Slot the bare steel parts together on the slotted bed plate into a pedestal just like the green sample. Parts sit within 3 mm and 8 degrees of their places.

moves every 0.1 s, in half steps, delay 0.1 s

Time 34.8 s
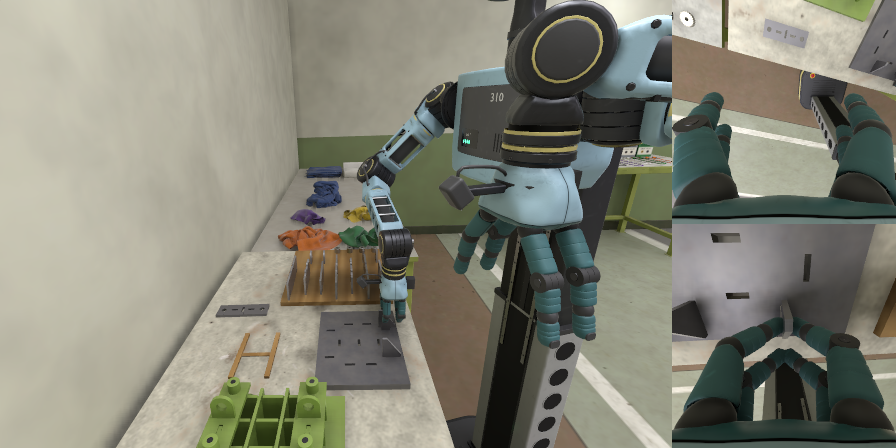C520 R533635435500600507501493600000t519495630i519510631m481505630r481496630e530554503 L546547326500600500477500597112t519566631i519434631m481434631r481566631e620503310

R500512504
R502510504
hold
R502502502500502500500
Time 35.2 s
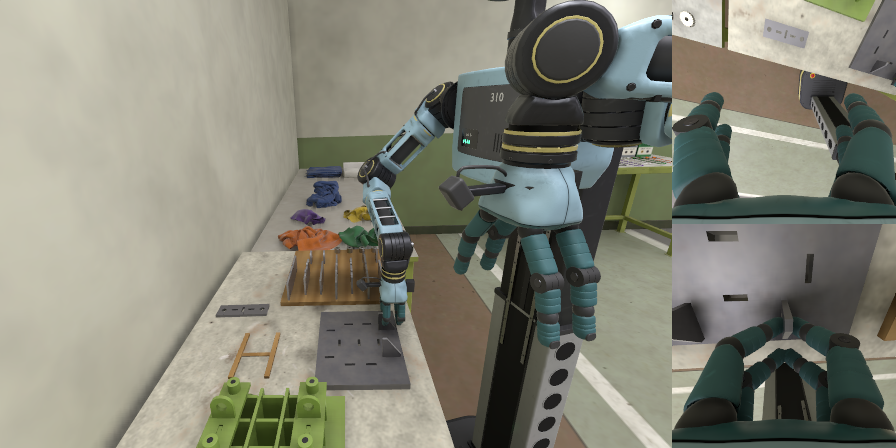C520 R533637435501600507501493600000t519495630i519510631m481505630r481496630e530555503 L545547326500600500477500597112t519566631i519434631m481434631r481566631e620503310

hold
hold
hold
Rt500513493i500477487m500481488r500520488
Rt500499500i500499500m500499500r500499500
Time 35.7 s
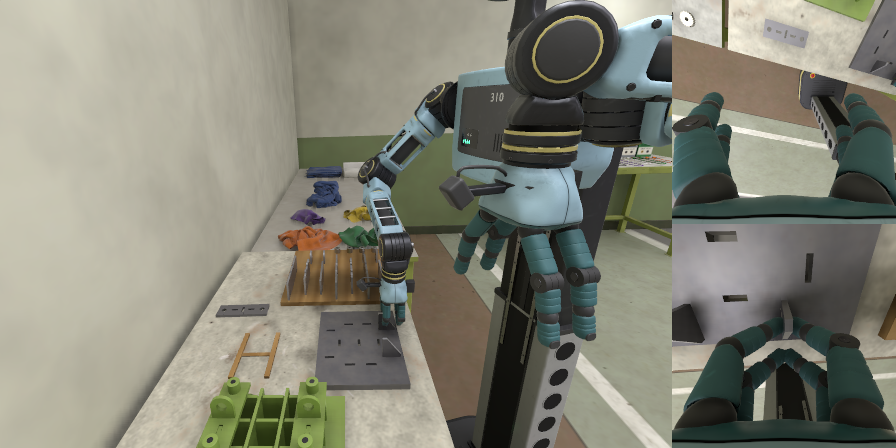C520 R533637435501600507502493600000t519495630i519510631m481505630r481496630e530555503 L546547326500600500477500597112t519566631i519434631m481434631r481566631e620503310

Rt500498500i500502500m500502500r500498500
Rt500496500i500504500m500504500r500496500
Rt500491500i500509500m500509500r500490500
Rt500489500i500509499
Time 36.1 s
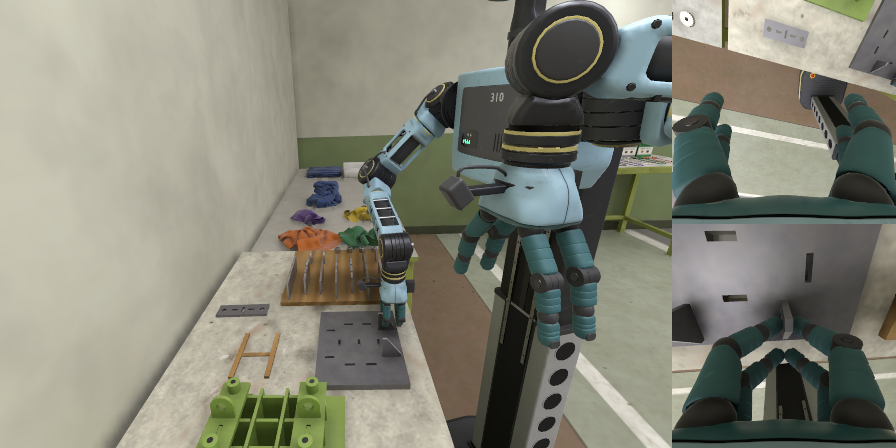C520 R533637435501600507502493600006t519491631i519513631m481509630r481492631e530555503 L546547326500600500477500597112t519566631i519434631m481434631r481566631e620503310

Rt500493500i500505499m500507500r500492500
Ri500500499
R500488502i500498500m500502500r500498500
R500470504
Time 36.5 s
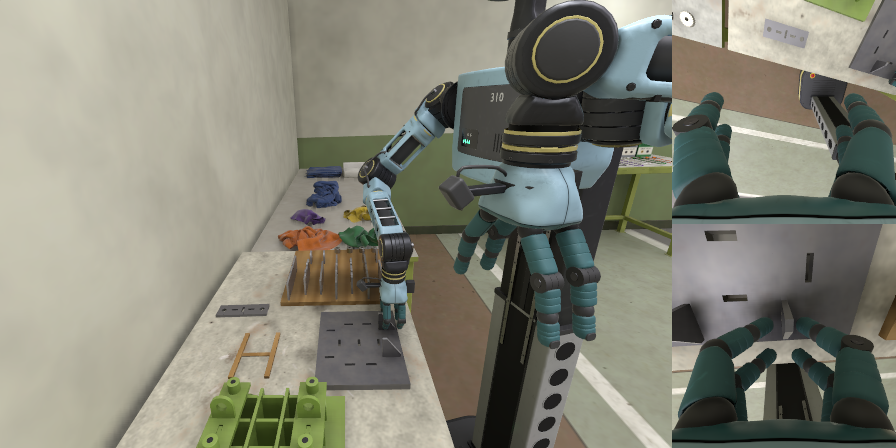C520 R533637435501600507502493600020t519482631i519519630m481516630r481484631e530555503 L546547326500600500477500597112t519566631i519434631m481434631r481566631e620503310

R500442504m500501501
R500416508500502500500
R499402526500510500500
R494400556500524500500
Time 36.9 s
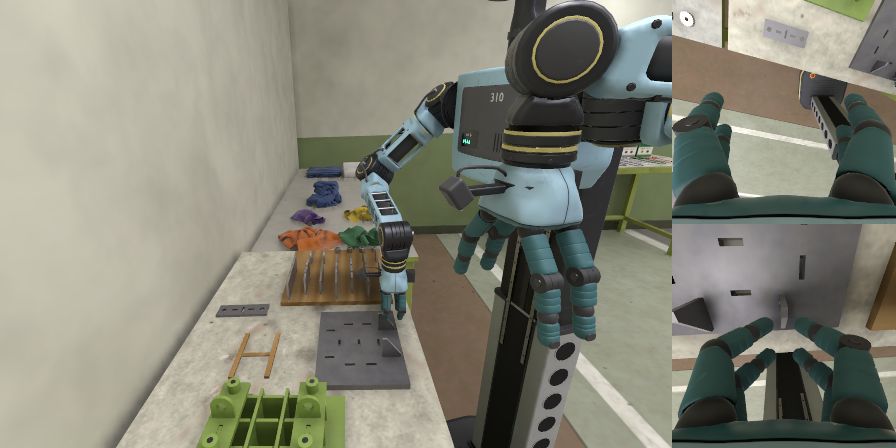C520 R533628436500600507503493600019t519482631i519518631m481517631r481483631e529553505 L545547326500600500477500597112t519566631i519434631m481434631r481566631e620503310

R492416584500536500500
R489438604498546500500
R487460614498550500500
R487478618500552500500
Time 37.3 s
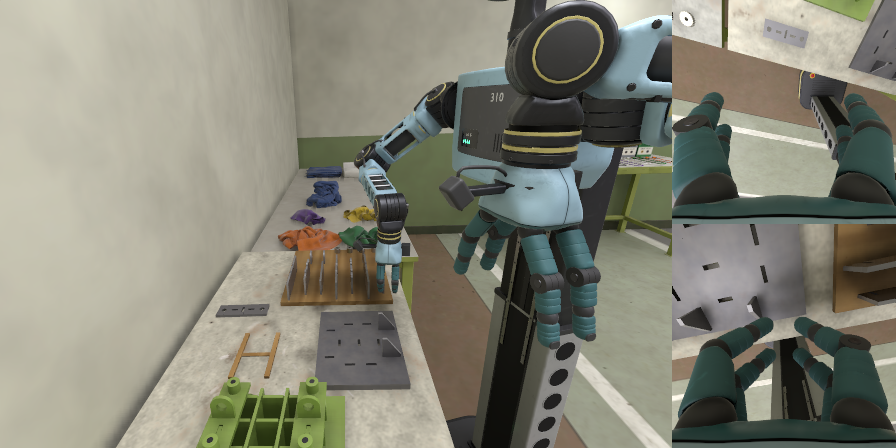C520 R531615448501600505522495597019t519482631i519518631m481518631r481483631e528547518 L545547326500600500477500597112t519566631i519434631m481434631r481566631e620503310

R487488618500552500500
R487494618500554500500
R487498618500552500500
R487500618498552500500
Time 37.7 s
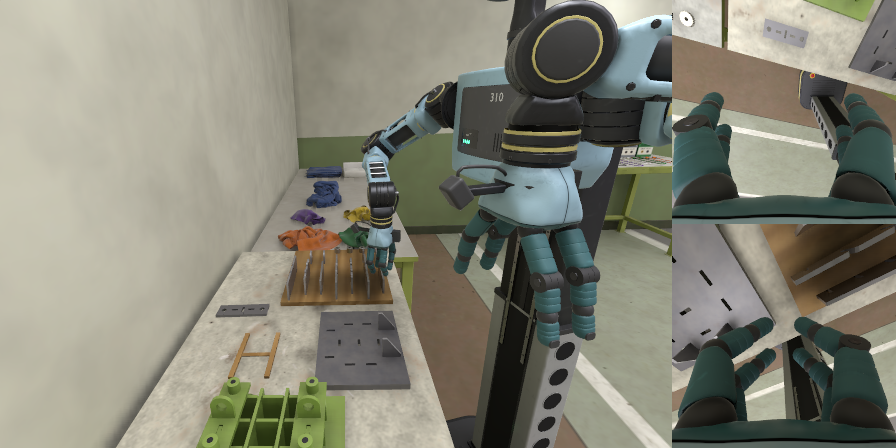C520 R529613466503600504549496587019t519482631i519518631m481518631r481483631e535539536 L545547326500600500477500597112t519566631i519434631m481434631r481566631e620503310

R489502618498552500500
R487502618500552502500
R489502616500552502500
R487502616500552502500
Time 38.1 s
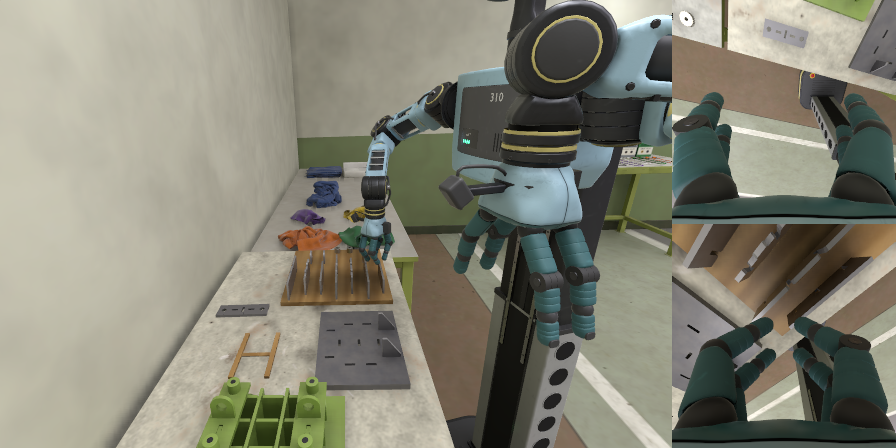C520 R527613485503600502572496570019t519482631i519518631m481518631r481483631e545527549 L546547326500600500477500597112t519566631i519434631m481434631r481566631e620503310

R487502616500552502500
R487502616500552502500
R489504616500552502500
R487506616500552502500
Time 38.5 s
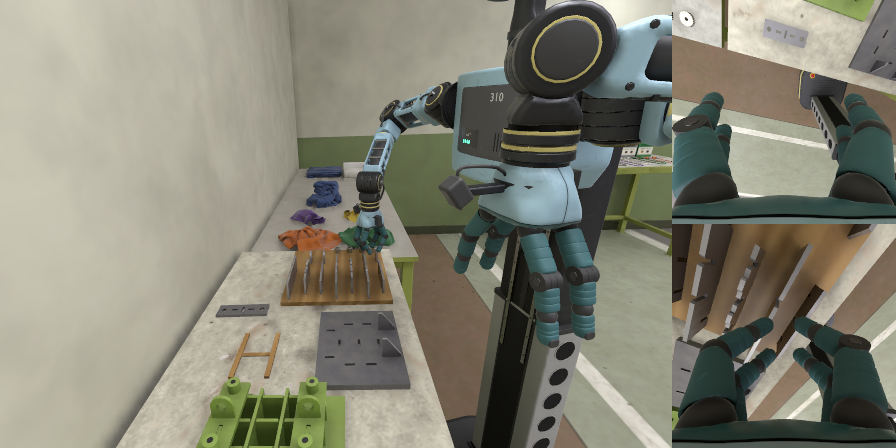C520 R525614503503600501588497547019t519482631i519518631m481518631r481483631e553515556 L545547326500600500477500597112t519566631i519434631m481434631r481566631e620503310

R489514618500552502500
R487522618500552504500
R489540612500550504500
R491562602500546504500
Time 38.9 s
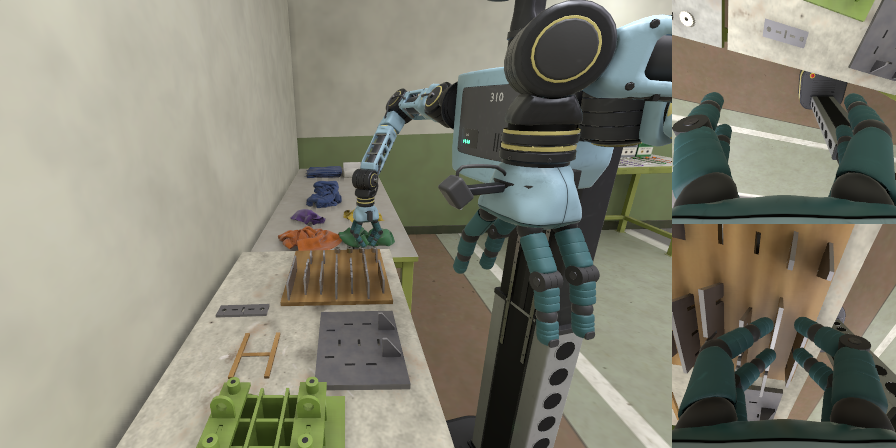C520 R523616521502600500598498520019t519482631i519518631m481518631r481483631e559506558 L545547326500600500477500597112t519566631i519434631m481434631r481566631e620503310

R492580582500538502500
R495590554
R499584528502512502500
R502570510
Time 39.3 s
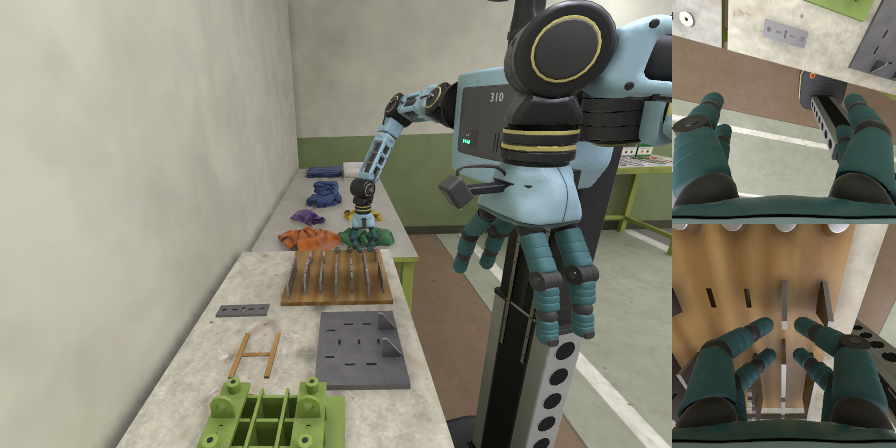C520 R522629534501600499600499500019t519482631i519518631m481518631r481483631e558509558 L545547326500600500477500597112t519566631i519434631m481434631r481566631e620503310

R504548502
hold
hold
R502502500500500500500
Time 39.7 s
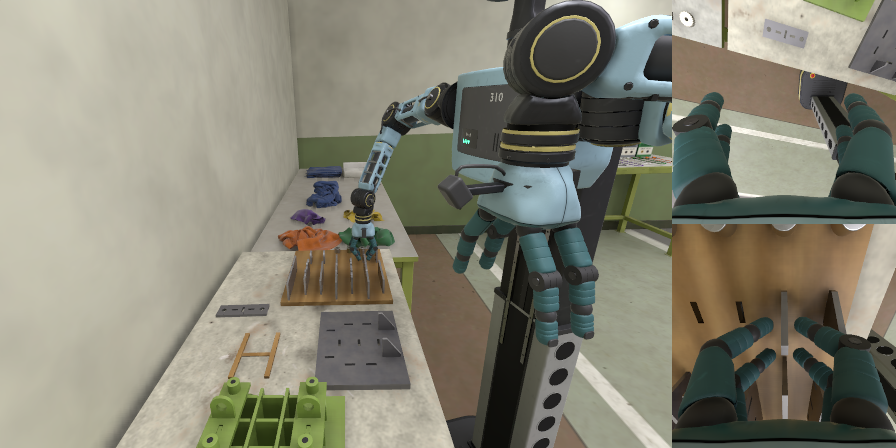C520 R522637535500600500600500499019t519482631i519518631m481518631r481483631e555516556 L545547326500600500477500597112t519566631i519434631m481434631r481566631e620503310

hold
hold
hold
Rt500504500i500496500m500494499r500504500
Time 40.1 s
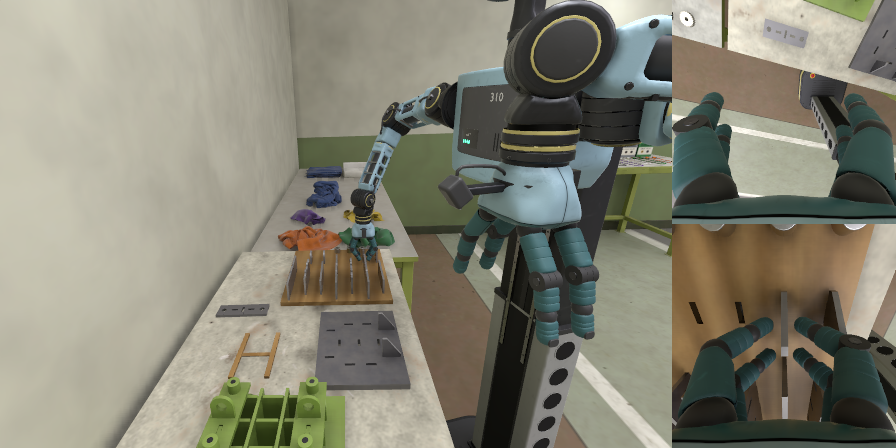C520 R522637535500600500600500499019t519482631i519518631m481518631r481483631e555516556 L545547326500600500477500597112t519566631i519434631m481434631r481566631e619503310

hold
Rt500504500i500496500r500504500
R502500500t500504500i500496500m500495500r500504500
Rt500504500i500496500r500504500
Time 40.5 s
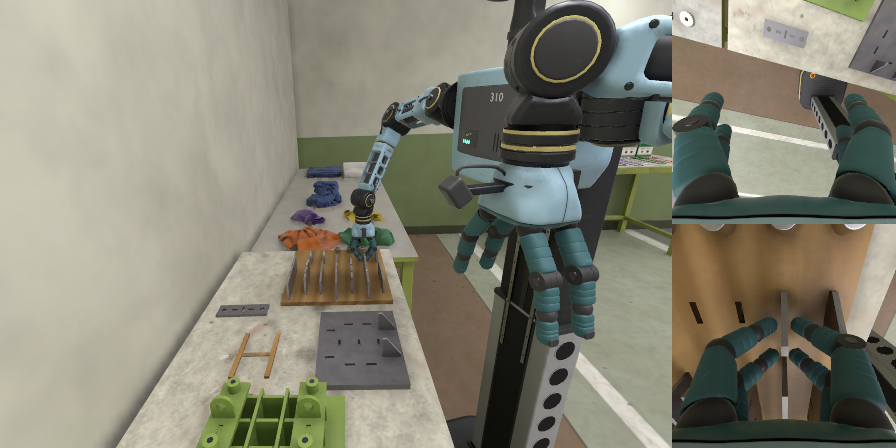C520 R522637534500600500600500499011t519486631i519514631m481512631r481487631e555516556 L545547326500600500477500597112t519566631i519434631m481434631r481566631e620503310

Rt500504500i500496500m500496500r500504500
Rt500504500i500496500m500496500r500504500
Rt500504500i500496500m500496500r500504500
Rt500499500i500501500m500496500r500504500
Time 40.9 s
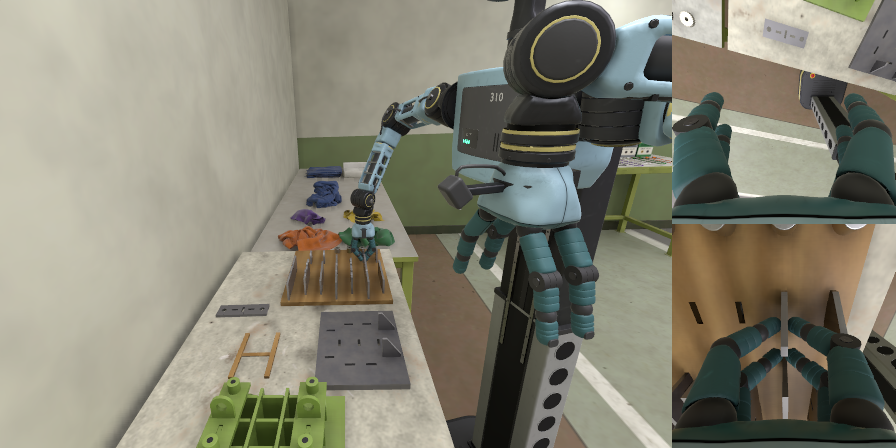C520 R522637534500600500600500499004t519491631i519511631m481508631r481491631e555517556 L545547326500600500477500597112t519566631i519434631m481434631r481566631e619503310

Rt500501500i500499500m500499500r500501500
Rt500510495i500483492m500485492r500515492
Rt500521489i500469481m500472481r500528481
Rt500526483i500462471m500464471r500536471
Ri500463472r500534473
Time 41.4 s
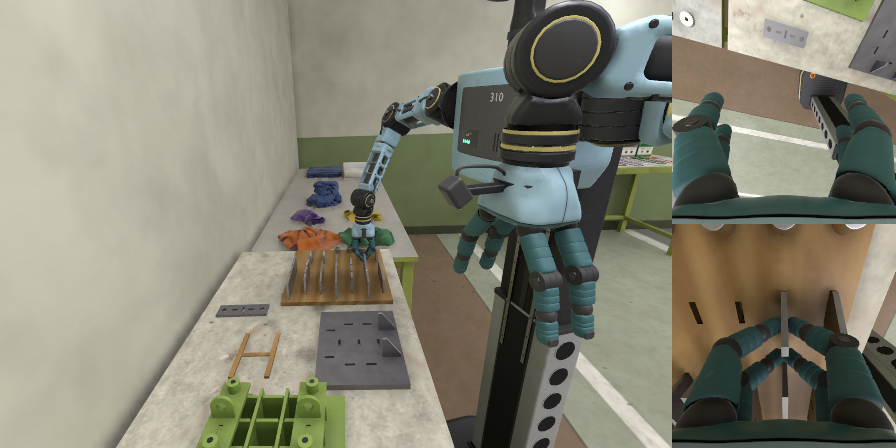C520 R522637534500600500600500499000t519492630i519509631m481505630r481494630e555517556 L545547326500600500477500597112t519566631i519434631m481434631r481566631e619503310

Rr500534473
Rt500524485m500466473
R502488500
R502468500
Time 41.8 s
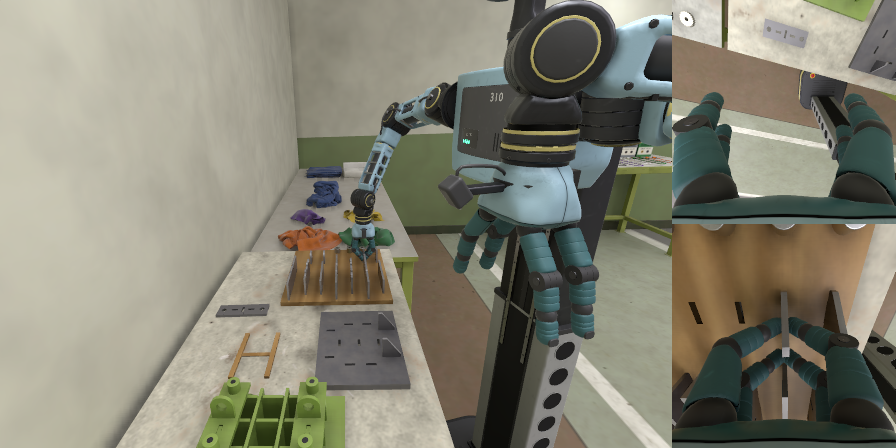C520 R522637534500600500600500499000t519493630i519508630m481504630r481495630e555517556 L545547326500600500477500597112t519566631i519434631m481434631r481566631e620503310

R502440500
R502412498
R499394480500494500500
R493390450500482500500
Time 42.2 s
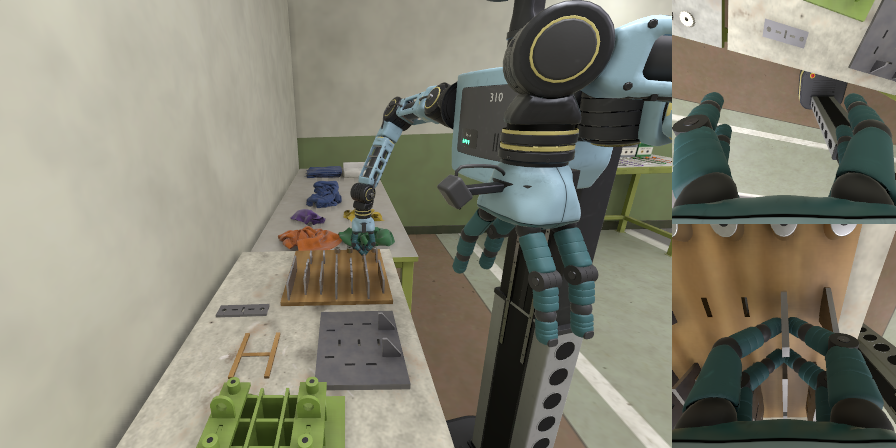C520 R522629534500600500600500499000t519493630i519508630m481504630r481495630e557511558 L545547326500600500477500597112t519566631i519434631m481434631r481566631e620503310

R486404416500470498500
R479428389500458498500
R474454369500452498500
R474476359500448498500
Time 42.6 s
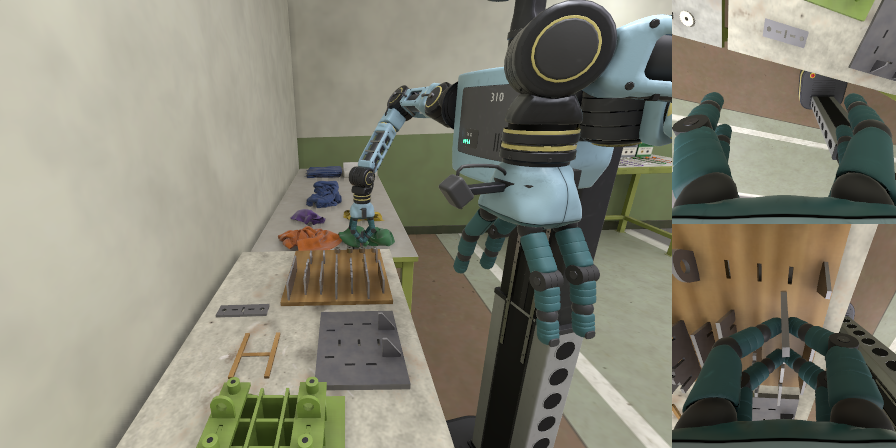C520 R520614524501600500599499512000t519493630i519508630m481504630r481495630e559504559 L546547326500600500477500597112t519566631i519434631m481434631r481566631e619503310

R472490357500448498500
R474498357500446500500e429592456
R474502357500448500500
R474502355500446500500
